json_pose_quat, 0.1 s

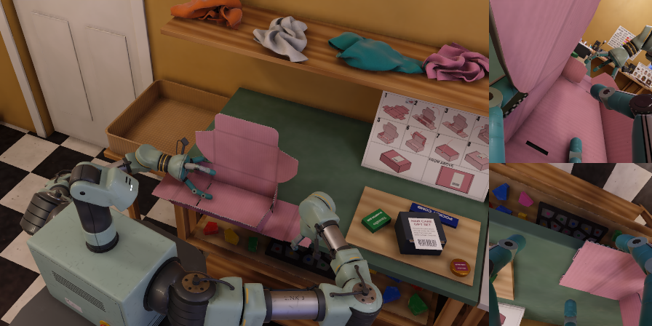R 540 -292 36, 36 9 -93, 0 100 9, 119, tips 0 -67 147, 58 34 147, -58 34 147. L 561 96 70, 30 -95 -8, -45 -21 87, 93, tips 0 36 147, 53 -16 146, -66 -29 148. Base. Camera -377 -585 1237, 62 37 -69, 52 -85 2
{"right": {"position": [0.540, -0.292, 0.036], "rotation": [0.183, 0.008, 0.982, 0.045], "gripper": 0.119, "thumb": [0.000, -0.067, 0.147], "index": [0.058, 0.034, 0.147], "middle": [-0.058, 0.034, 0.147]}, "left": {"position": [0.561, 0.096, 0.070], "rotation": [0.622, 0.731, -0.079, 0.270], "gripper": 0.093, "thumb": [0.000, 0.036, 0.147], "index": [0.053, -0.016, 0.146], "middle": [-0.066, -0.029, 0.148]}, "base": [0.000, 0.000, 0.000]}

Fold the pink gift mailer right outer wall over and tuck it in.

{"right": {"position": [0.552, -0.292, 0.015], "rotation": [0.327, 0.021, 0.944, 0.034], "thumb": [0.000, -0.066, 0.146], "index": [0.058, 0.033, 0.146], "middle": [-0.057, 0.033, 0.146]}, "left": {"position": [0.561, 0.094, 0.057], "rotation": [0.623, 0.728, -0.077, 0.276], "gripper": 0.103, "thumb": [0.000, 0.036, 0.146], "index": [0.047, -0.018, 0.146], "middle": [-0.076, -0.051, 0.141]}}
